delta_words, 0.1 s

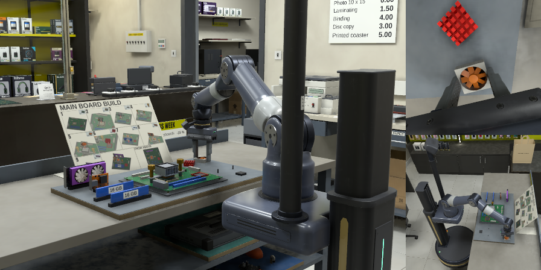R -3 434 1979, 0 100 0, -84 0 54, 49. Base. Camera 469, 0 17 99, 100 0 0

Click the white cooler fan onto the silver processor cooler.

R up 11 near 1 close 10 B500500500
